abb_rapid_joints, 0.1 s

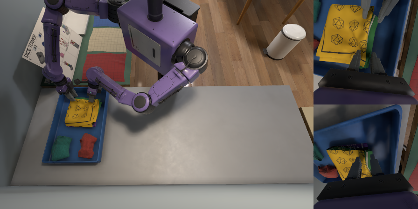R joints 108 54 41 97 -55 -50 -91, 519 -274 847, 10 27 -96, -75 -61 -25, 28. L joints 65 -9 85 77 14 91 15, 446 -189 838, 42 -14 -90, -73 -65 -24, 31. Torso joints 778. Base. Camera 519 434 1757, -30 -29 -91, -67 75 -1
T_ROB_R: MoveAbsJ [108.5,53.9,41.4,96.8,-54.6,-49.9,-90.5], vmax, fine, tool0;
T_ROB_R: g_MoveTo 28.4;
T_ROB_L: MoveAbsJ [65.0,-9.1,85.1,77.4,13.6,90.8,15.2], vmax, fine, tool0;
T_ROB_L: g_MoveTo 30.8;
Set_torso [777.5];
Set_base [0.0,0.0,0.0];

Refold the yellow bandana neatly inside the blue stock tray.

T_ROB_R: MoveAbsJ [113.1,52.9,39.5,97.8,-52.1,-57.1,-86.0], vmax, fine, tool0;
T_ROB_L: MoveAbsJ [65.4,-6.5,88.4,82.4,16.0,90.5,15.1], vmax, fine, tool0;
Set_base [0.1,0.0,0.0];
